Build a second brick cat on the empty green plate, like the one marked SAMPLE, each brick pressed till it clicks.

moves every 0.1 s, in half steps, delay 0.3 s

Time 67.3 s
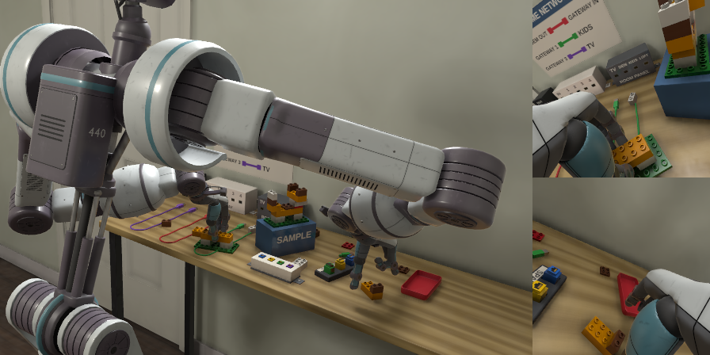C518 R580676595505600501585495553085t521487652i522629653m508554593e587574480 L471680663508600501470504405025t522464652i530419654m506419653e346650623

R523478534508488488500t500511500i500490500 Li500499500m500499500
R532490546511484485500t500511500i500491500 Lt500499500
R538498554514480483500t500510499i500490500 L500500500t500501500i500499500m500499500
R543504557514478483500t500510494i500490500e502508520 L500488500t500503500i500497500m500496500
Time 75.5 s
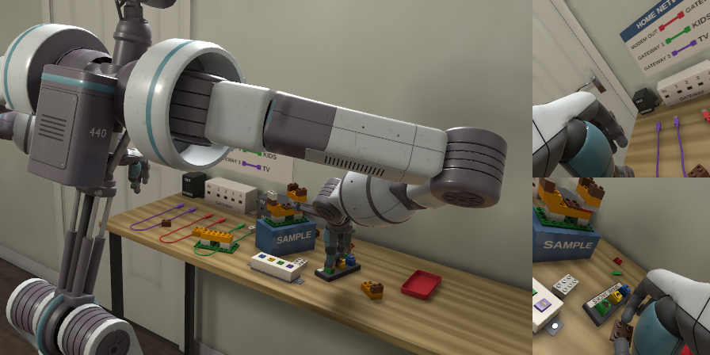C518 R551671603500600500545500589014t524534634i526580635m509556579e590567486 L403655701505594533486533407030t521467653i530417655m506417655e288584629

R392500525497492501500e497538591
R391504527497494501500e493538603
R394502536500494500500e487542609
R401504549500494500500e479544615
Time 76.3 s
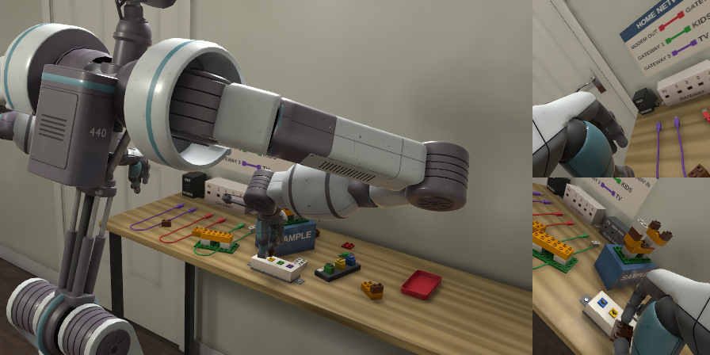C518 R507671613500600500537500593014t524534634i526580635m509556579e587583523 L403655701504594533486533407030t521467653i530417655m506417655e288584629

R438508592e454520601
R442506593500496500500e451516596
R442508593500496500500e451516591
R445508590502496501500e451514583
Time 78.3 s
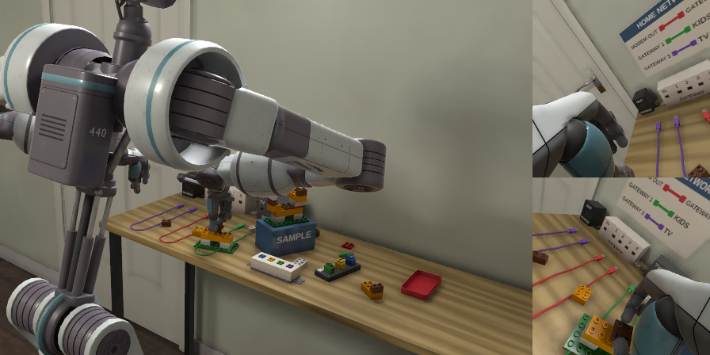C518 R471676663497600500529501596014t525534634i526579635m509556579e561595577 L403655701505594533486533407030t521467653i530417655m506417655e288584629

R501506498504502508500
R501506498502502507500
R500504500502502507500
R500506500
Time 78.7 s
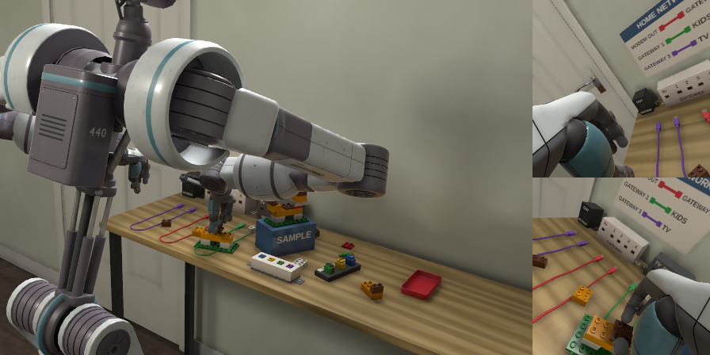C518 R470677663492600502531501595014t525534634i526579635m509556579e562597574 L403655701505594533486533407030t521467653i530417655m506417655e288584629

R500508500
R500508500e499498504
R500508500
hold
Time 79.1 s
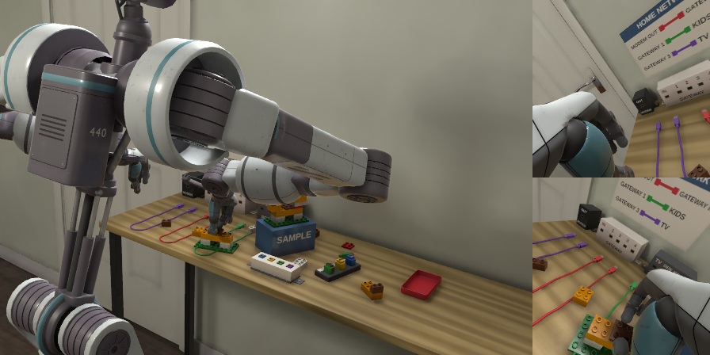C518 R470678663488599503532501595014t525534634i526579635m509556579e563599571 L403655701505594533486533407030t521467653i530417655m506417655e288584629

hold
R500506500
R500508500t500503499i500496499
Rt500501500i500499500
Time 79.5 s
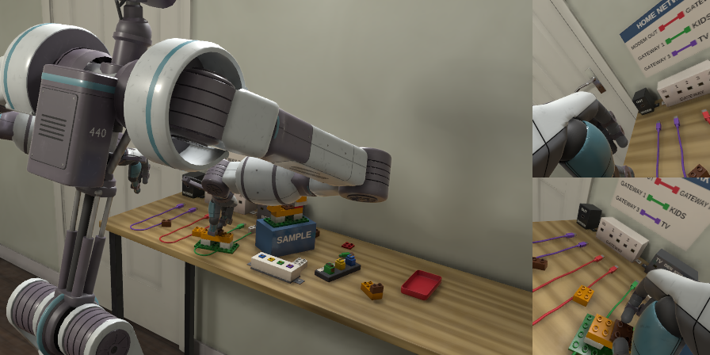C518 R470679663487599503532501595014t525534634i526579635m509556579e563599572 L403655701505594533486533407030t521467653i530417655m506417655e288584629

R500506500t500499500i500501500
hold
R500504500t500498500i500501500
Ri500502500
R500500500t500496500i500504500
R501486498501500498500t500493501i499508500m500499504
R501472498505500497500t500495500m500498508
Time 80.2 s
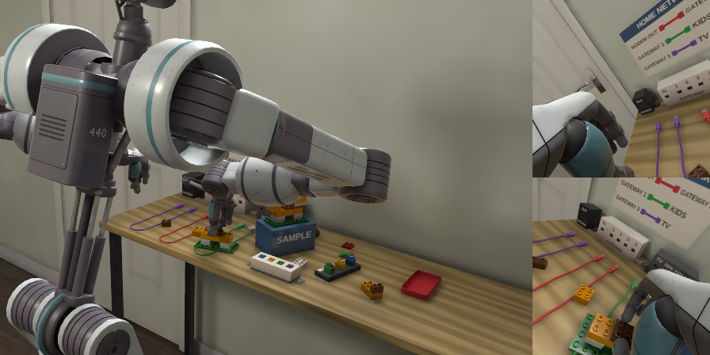C518 R470679663487599503532501595015t525533634i526580635m509556579e563599572 L403655701505594533486533407030t521467653i530417655m506417655e288584629

R499470496512500495500t500499500m500498509
R500478494521502492500m500500508e504506487
R499480491528502490500m500500506e503514484
R499478491531502489500
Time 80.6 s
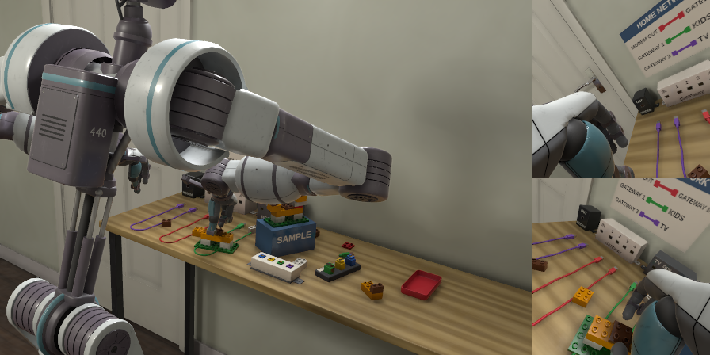C518 R470677663488599505532499595025t525526634i525588635m509555583e563599571 L403655701505594533486533407030t521467653i530417655m506417655e288584629

R497482491526502491500m500500502
R498484493521502492500
R501490496516502495500
R499496496512500495500
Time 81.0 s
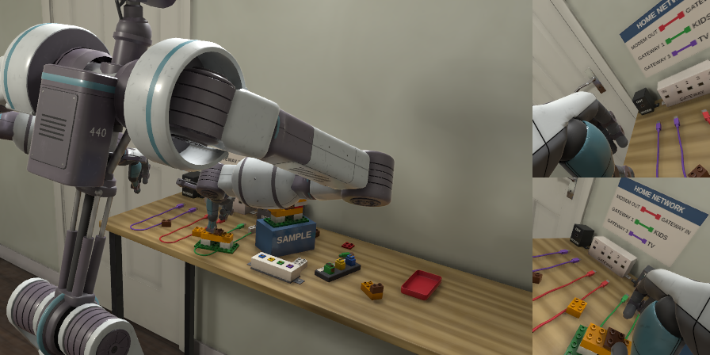C518 R470672662495597522533481592024t524527634i525589635m509554592e564601568 L403655701505594533486533407030t521467653i530417655m506417655e288584629

R501498498
hold
hold
hold
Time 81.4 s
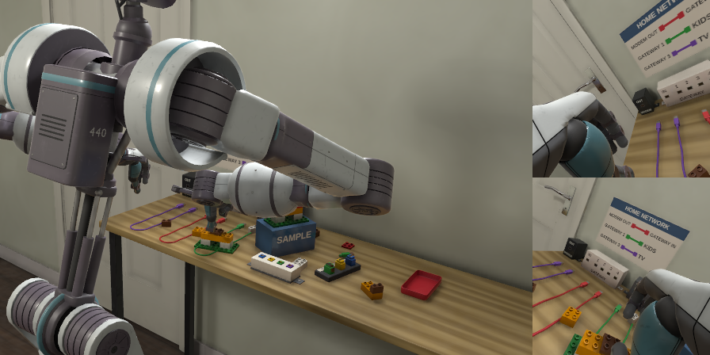C518 R470669661499594534533468589024t524527634i525589635m509554593e564604565 L403655701505594533486533407030t521467653i530417655m506417655e288584629

hold
Rt516509503i499509503m500501507
Rt545531500i500538509m498513538
Rt558555485i506568498m496566561
Rt544570467i509567486m498619533
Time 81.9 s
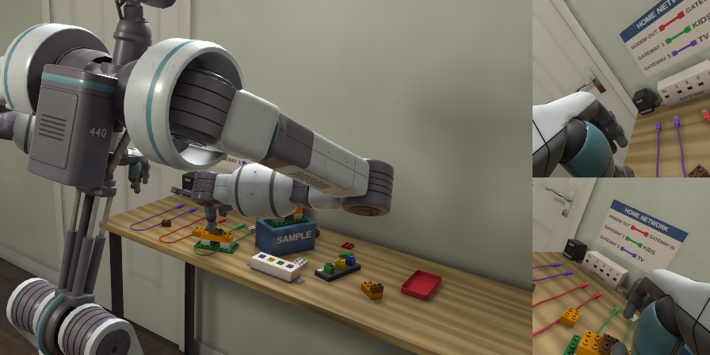C518 R470669661499594535532467589024t525528634i525589635m509554593e564605565 L403655701505594533486533407030t521467653i530417655m506417655e288584629

Rt506571458i511546477m500617491
Rt492547468i508517488m502568470
Rt488522483i504507493m501515488
R500500500t492503501i497490511m500492507
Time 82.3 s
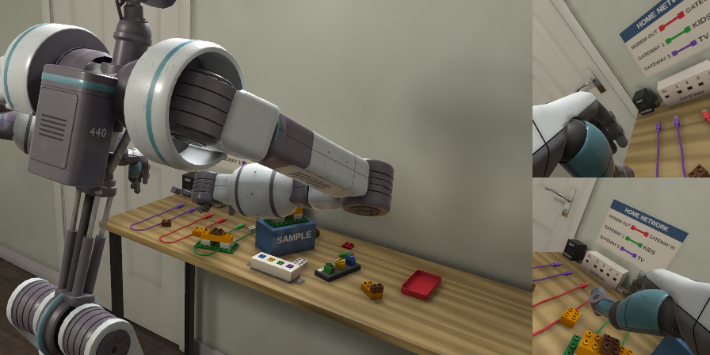C518 R470669661499594535532467589043t591592615i531664632m505647653e564605565 L403655701505594533486533407030t521467653i530417655m506417655e288584629

Rt493484513i489454530m499443526
Rt485466518i488413534m500391502
Rt473451511i494409518m502392461
Rt460446495i500433500m503434444
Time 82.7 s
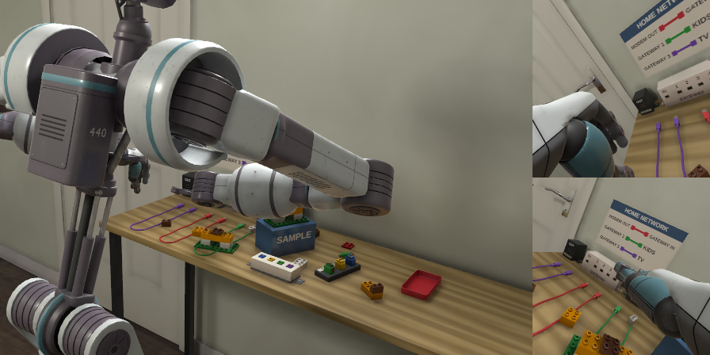C518 R470669661499594535532467589028t577624594i534668630m506677637e564605565 L403655701505594533486533407030t521467653i530417655m506417655e288584629

Rt471464493i501468495
Rt482480496i501487497
Rt494496497i501494499m500498492
Rt498498497i501495498m500500494
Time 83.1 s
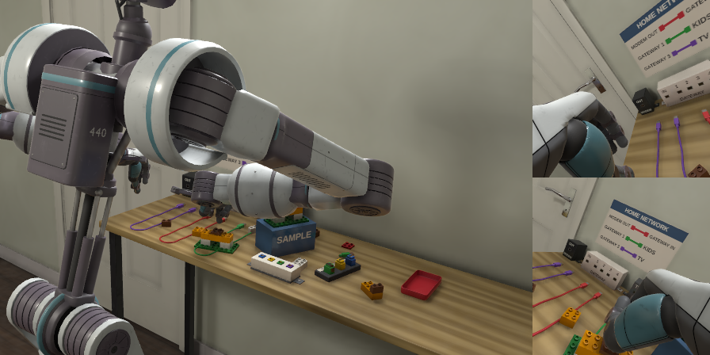C518 R470669661499594535532467589000t543567605i525567656m508557605e564605565 L403655701505594533486533407030t521467653i530417655m506417655e288584629

R500506500t498498498i500497499
R500512500t498499498i500499500e497500503
R500514500
R500510500t499500500
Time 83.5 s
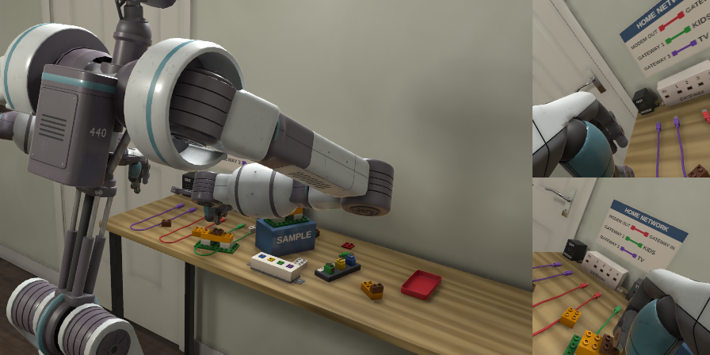C518 R470669661499594535532467589000t532556601i526560654m508554594e564605565 L403655701505594533486533407030t521467653i530417655m506417655e288584629

R498510499
R500510500
R500512500
R501516498
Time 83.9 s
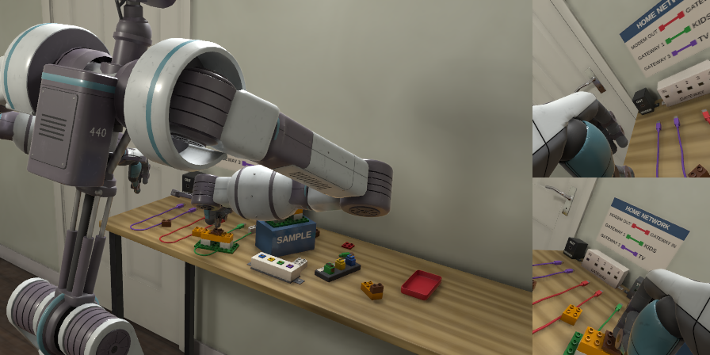C518 R470671661499594535532467589000t530555600i526561654m508555593e563605566 L403655701505594533486533407030t521467653i530417655m506417655e288584629

R501516498
R500522500i500498499
R500524500
R500528500i501496499e495506503
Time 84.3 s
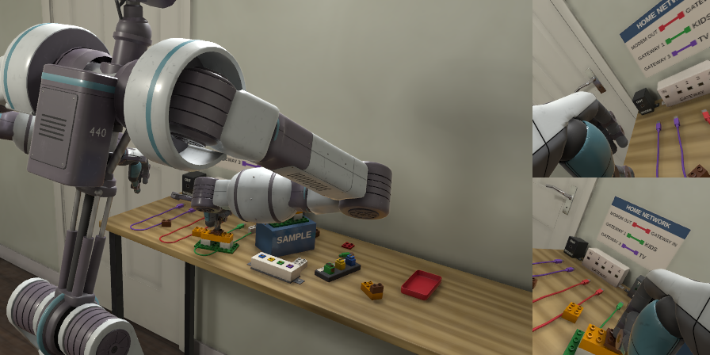C518 R470673661499594535532467589000t530555600i525562654m508555593e563606565 L403655701505594533486533407030t521467653i530417655m506417655e288584629

Ri501493498
R502530501
Ri501494498
R502526501
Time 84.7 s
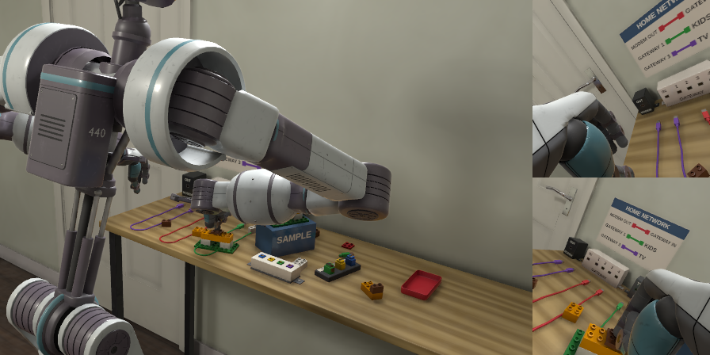C518 R470673661500593537532466588000t530555600i525563655m508555593e562607565 L403655700505594533486533407030t521467653i530417655m506417655e288584629

R502518501
R502510501
R502500501
R500490500
R500480500i501495498e504484508
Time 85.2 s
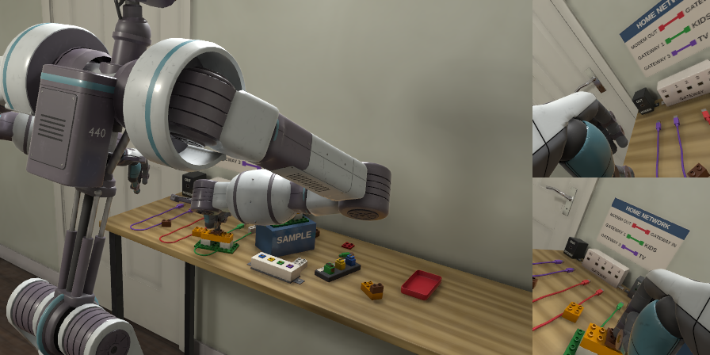C518 R470674661500593536532466588000t530554600i525562654m508555593e562607565 L403655700505594533486533407030t521467653i530417655m506417655e288584629

R500470500i500498499
R505470497i500501500
R512474495i500502501
R516480497
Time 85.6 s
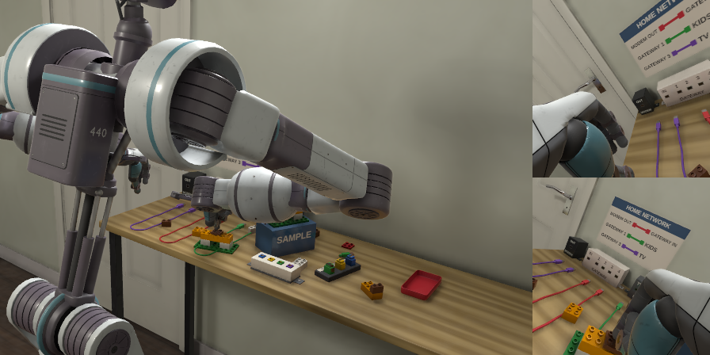C518 R470672661499594535532467589000t530554600i526558653m508555593e563606565 L403655701505594533486533407030t521467653i530417655m506417655e288584629

R511488497
R505496497
R503500499
hold
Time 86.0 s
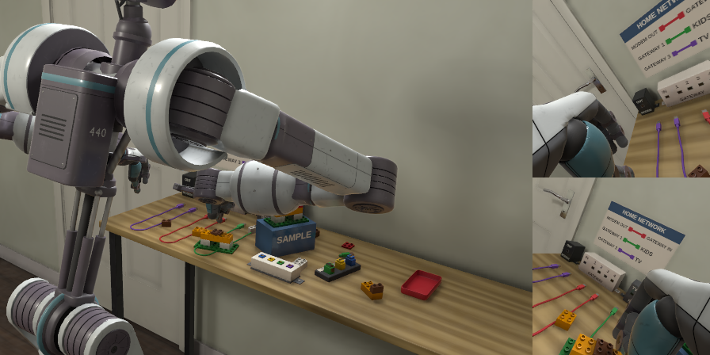C518 R472666661499594535532467589000t530554600i526560654m508555593e565602564 L403655701505594533486533407030t521467653i530417655m506417655e288584629

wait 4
R499504497
hold
R500502500
hold
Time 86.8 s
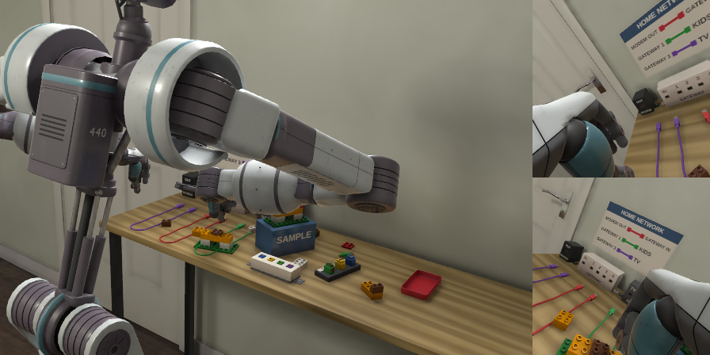C518 R473665661499594535532467589000t530554600i526560654m508555593e566602564 L403655701505594533486533407030t521467653i530417655m506417655e288584629

hold
R496508499e496500505
R492516500e493506508
R489522501e489512507
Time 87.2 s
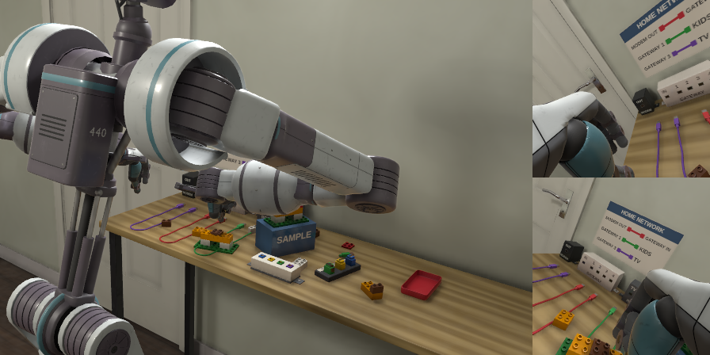C518 R473666660499594535532467589000t530554600i526560654m508555593e566602564 L403655701505594533486533407030t521467653i530417655m506417655e288584629

R487522500
R489518501
R492516500
R496514501
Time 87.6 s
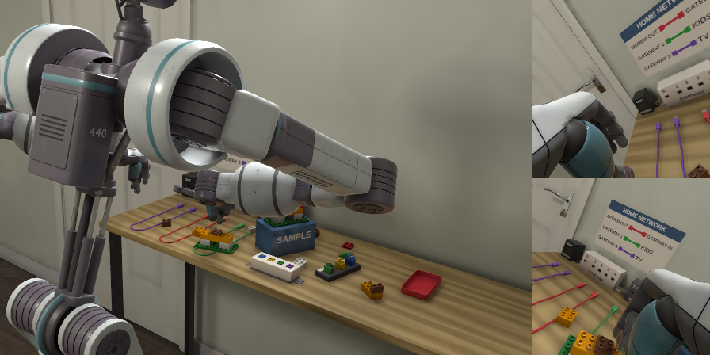C518 R472668660499594535532467589000t530554600i526560654m508555593e565603565 L403655701505594533486533407030t521467653i530417655m506417655e288584629

R498512499
R500512500
R500514500
R500516500e497502501
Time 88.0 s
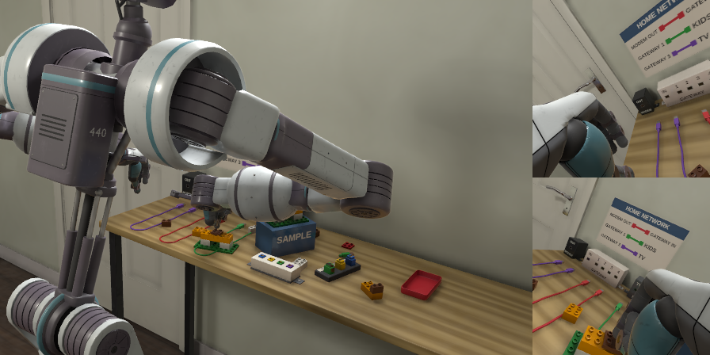C518 R470672661499594535532467589000t530554600i526560654m508555593e563606565 L403655701505594533486533407030t521467653i530417655m506417655e288584629

R501522498
R500528500i500499500
R500532500
R501530503496500501500
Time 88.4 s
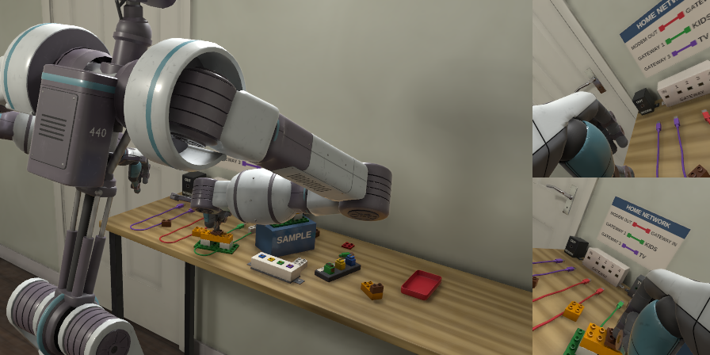C518 R470673661499594535532467589000t530554600i526560654m508555593e563607565 L403655701505594533486533407030t521467653i530417655m506417655e288584629

Ri500498499
R503532503i500497499
R503530503i500497499
R503522503i500496499
